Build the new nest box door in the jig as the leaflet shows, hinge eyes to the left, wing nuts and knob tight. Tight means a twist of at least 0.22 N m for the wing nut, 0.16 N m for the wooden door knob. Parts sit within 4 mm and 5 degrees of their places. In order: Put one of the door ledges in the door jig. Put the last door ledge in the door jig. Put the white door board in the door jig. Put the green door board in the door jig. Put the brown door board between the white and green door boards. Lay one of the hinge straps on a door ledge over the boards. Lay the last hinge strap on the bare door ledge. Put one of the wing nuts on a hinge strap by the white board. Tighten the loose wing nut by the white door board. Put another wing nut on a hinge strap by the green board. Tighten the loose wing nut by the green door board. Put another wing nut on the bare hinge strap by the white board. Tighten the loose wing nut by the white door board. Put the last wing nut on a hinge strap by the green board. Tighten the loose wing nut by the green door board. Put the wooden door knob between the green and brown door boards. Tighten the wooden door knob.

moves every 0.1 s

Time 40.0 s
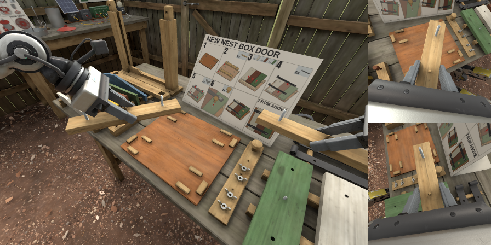C542 R570565309453578542567500574044e626548225 L466565330561577520531500405044e377529273 E512542

hold
R494501506 L503501502500506500500
R486502514500499500500 L506503504500513500500
R476504524 L510507507500522500500
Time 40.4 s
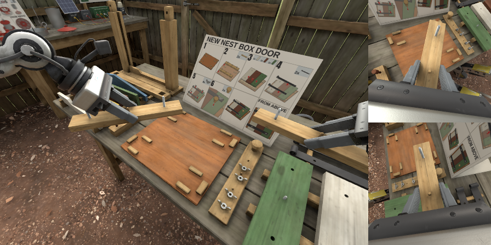C542 R567566311453578542566500575044e625551230 L467566331562577514522500403044e378528276 E512542

R468505531500499500500 L513509508500529500500
R463506535500498500500 L514509509500534500500
R462507537500498500500 L514509510500535500500
R461507538501498500500 L513510510501534500500
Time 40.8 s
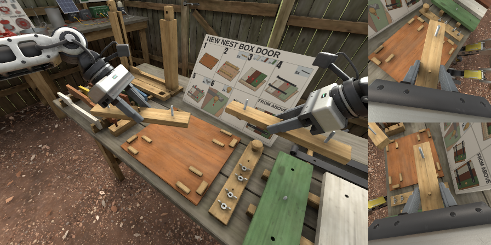C542 R553568326452578540564501577044e616559251 L473570335562577484475499403044e389528292 E512542

R461506538501498500500 L512509510501532500500e537499535
R461506538 L509507507501524501500e531500527
R462506538500499500500 L505503505501516501500e521500516
R463505536501498500500 L502502502501508500500
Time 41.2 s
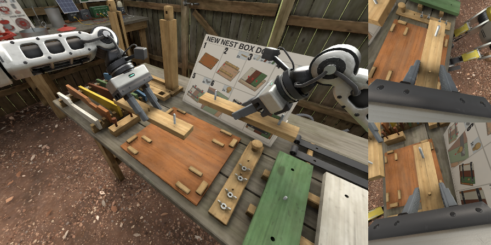C542 R535571342451578538562501578044e602560270 L476573338551578463441500419044e402528304 E512542

R466506533501498500500
R475503526501499500500 L500499500500500500500
R484502517
R493501508
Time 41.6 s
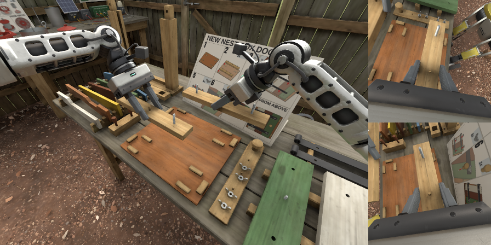C542 R524572353451578538561500580044e590558279 L477572338551577462440500420044e403528304 E512542

hold
hold
hold
R500500500
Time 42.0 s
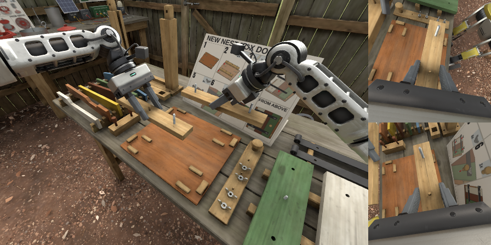C542 R523573354450578538561500579044e590558280 L477572338551577462440500420044e403528304 E512542

R497503502 L501502497
R492509506501500499500 L503506493501500499500
R485518511503500497500 L507513486502500498500
R477528517504499495500 L510520478503500496500
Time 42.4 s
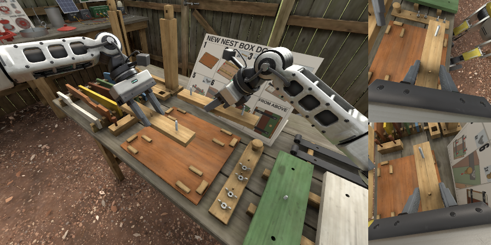C542 R519578358453578540561496579044e587559281 L479576334552577464440503420044e401529303 E512542

R474534520504499495500 L512525472503500495500
R475536519504500495500 L514527469504500495500
R482535513504501496500 L513528472503500496500
R491532506 L509529479502500497500
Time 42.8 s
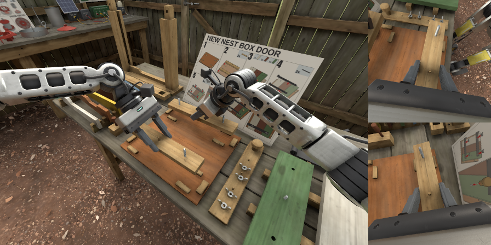C542 R510594364458579544560488579044e576563284 L485589322557575467440511421044e396534299 E512542

R498528502 L505528488
R500521501 L502527495
R499512500 L501522499
R498505501 L500516501501500500500e503502502
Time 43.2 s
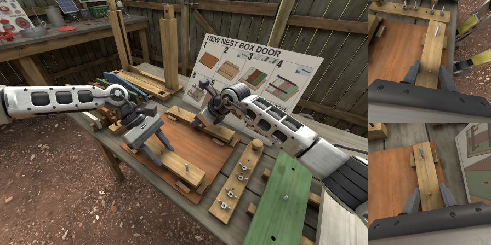C542 R509601365458579544560488579044e575567283 L486599320558575468440512421044e396539299 E512542

R498501502 L499509501
R498502501500500501500 L497504502
R498503500501500501500 L497502502
R499502500501500501500 L498501502500500501500
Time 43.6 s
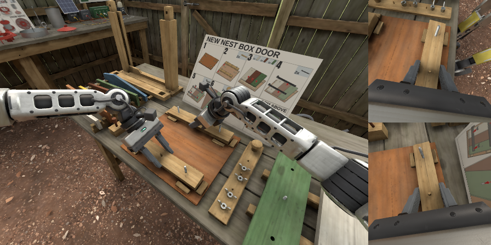C542 R509603365456578546560487579044e575568282 L485602321557575468440512421044e396540299 E512542

R498502499 L499501501501500501500
R497501498 L500501500501500501500
R497501497498500501500 L500501498501500501500
R498501498496499503500 L499501497
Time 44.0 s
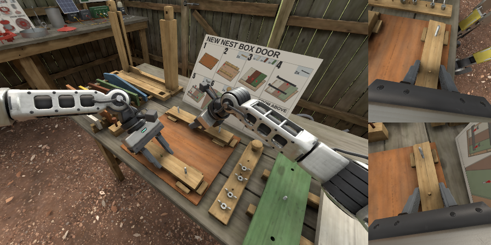C542 R509603364455577545560489579044e575568281 L485603320556577469440512421044e396540299 E512542

R498502499494499504500 L498500498499500501500
R499501500494500504500 L499500499496500503500
R499501500495500503500 L500501499495500504500
R500501500497500502500 L501502499495500504500
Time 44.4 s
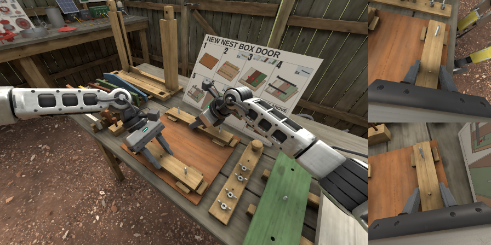C542 R509604364451578539561499579044e574568282 L484603320553577466440506420044e397540300 E512542

R500501500498500501500 L501502500495500503500
L501502500496500503500
hold
L500500500
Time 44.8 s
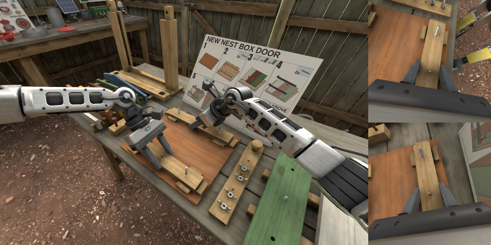C542 R509604365451578538561500579044e574568282 L485604320551577462440500420044e400540302 E512542

L500500500500500500500
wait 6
R500501501500500501500 L501501500
R500503501500499501516 L502503500500500500516
R500503501
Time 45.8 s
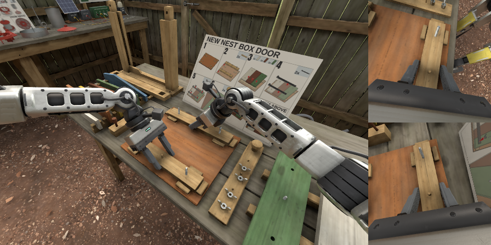C542 R509605365449578537560500580059e574568282 L485604320551577462439500420060e400540302 E512542

hold
hold
R501499500 L500499500
R501492500 L500491500
R501482500 L500480500500499500540
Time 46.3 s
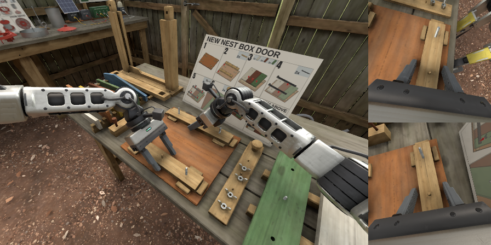C542 R509604365450578537560500580060e573567283 L485603320551577462439500420060e400540302 E512542

R504470498500501500500 L500467501500495500540
R511464494500503500500 L501459502500489500532
R524467487500505500500e525496492 L503462503500478500500
R536477480500507500500 L504470505500468500500
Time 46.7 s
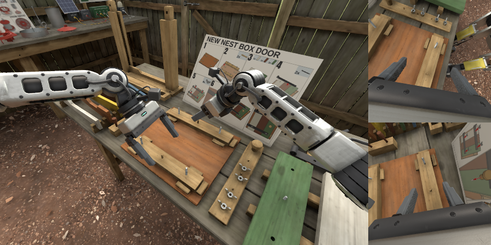C542 R514590362451578540563500577060e580564282 L486588321556578472455500411104e395534298 E512542

R543485477500509500500 L503475506500463500500
R545489475499509500486 L503478506500463499500e482485480
R544490475499509500500 L502480506500464499500
R543491476499509500500 L501481506499464499500
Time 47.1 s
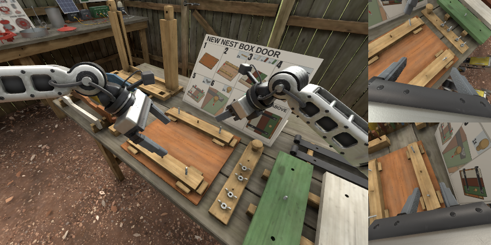C542 R533584352457578546573500568046e597565272 L487578324563577505507501400104e387527290 E512542

R542491477499509500500 L500481506499465500500
R542492477499509500500 L499482506499465500500
R543491476500509500500 L499482506500465500500
R545491475500509500500 L499482505500465499500
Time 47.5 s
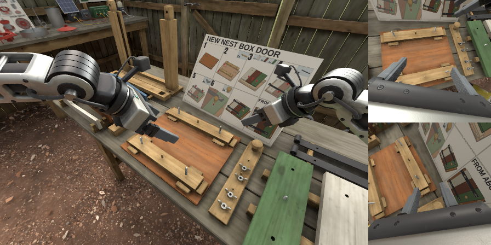C542 R551580342464578551582500557046e610563258 L487570326552577535555501417104e388523290 E512542

R546490474499509500500 L499483504500471499500
R546490474499509500500 L498489503500479499500
R546490474499509500500 L498494502500488500500
R546490474499509500500 L500498500500495500500
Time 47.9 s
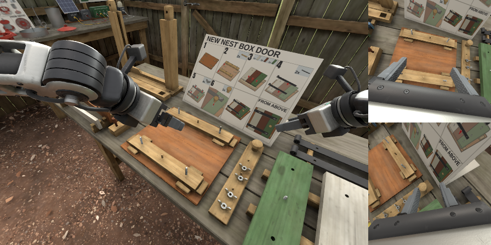C542 R571575330471578555589501546046e621557241 L486565327539577551579500439104e392520294 E512542

R545490475500509500500
R542490477500509499500 L500500500
R534492481499507499500
R524495487499505500500
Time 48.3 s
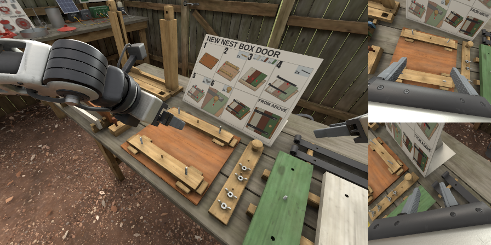C542 R589571321479579558594500534046e627546224 L486564327539577551580500440104e393519295 E512542

R514497493500503500500
hold
hold
hold
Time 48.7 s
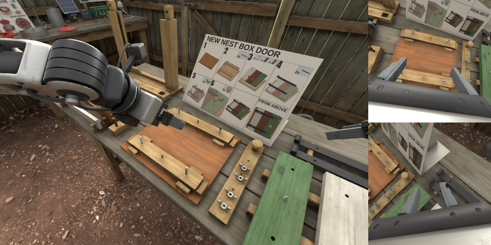C542 R592570319480579559595500531046e627543221 L486564327539577551580500440104e393519295 E512542

hold
B500500499
B498500494
B495500485
B492500473
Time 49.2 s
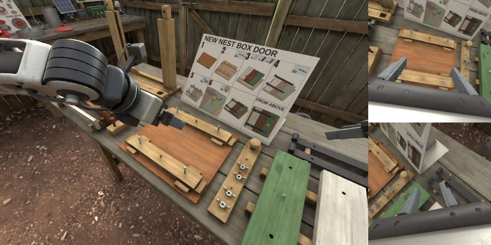C542 R592570319480579558595500531046e627544221 L486564327539577551580500440104e393519295 E512542

R501500499 B489500462
R501500499 L501500500 B486501453
B483501445
R500500499 B481501437
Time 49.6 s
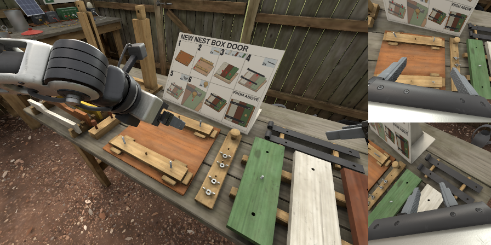C542 R593570319480579559595500531046e628543220 L486564327539577551580500440104e393519295 E512542

B480501431
L501500500 B479502426
Le501496500 B477502423
R500500499 B476502420
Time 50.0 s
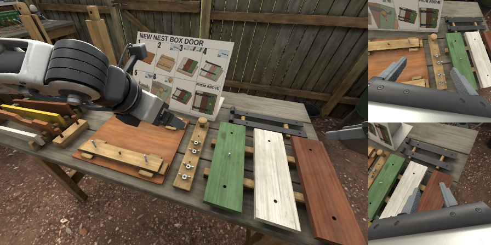C542 R593571318480579559595500532046e628543220 L486565327539577551580500440104e393519295 E512542

B476501420
B477501421
B478502423
B479502426
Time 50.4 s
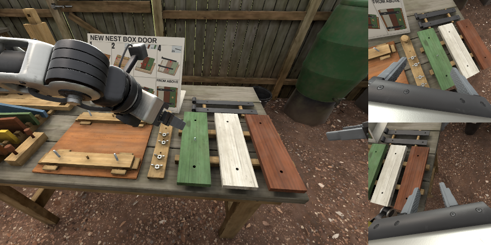C542 R593571318480579559595500532046e627543220 L486565327539577551580500440104e393518295 E512542

B480501432
B482501439
R500500501 B484501446
L499500500 B487501455
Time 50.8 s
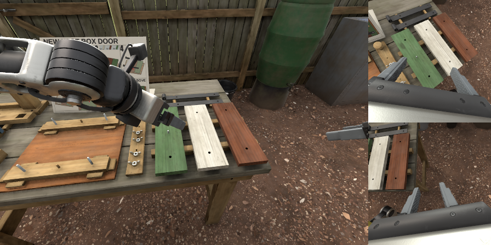C542 R593571318480579559595500532046e628543220 L486565327539577551580500440104e393518295 E512542

L499500500 B489500465
B492500475
R499500501 B496500485
L499500500
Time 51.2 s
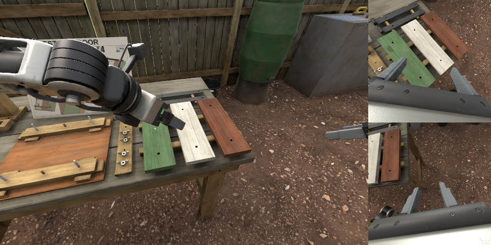C542 R593570319480579559595500532046e627543221 L486564327539577551580500440104e393519295 E512542

hold
hold
L500500500
hold
hold
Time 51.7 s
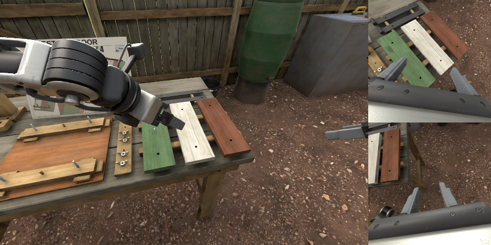C542 R592571319480579558595500531046e627543220 L486564327539577551580500440104e393519295 E512542

L505503503500495500500
L510508506500488500500
L517514510499480500500
L523518514499474500500
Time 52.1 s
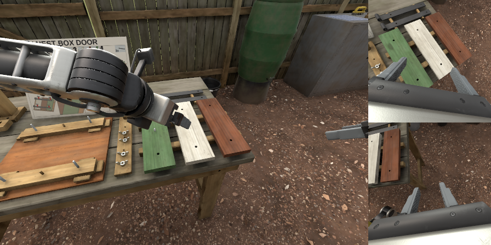C542 R592570319480579558595500531046e628543221 L490568330530577557589500454104e402518302 E512542

L527520516499469500500e568500537
L528522516499466500500e574502530
L527521514499468500500
L524519512499471500500
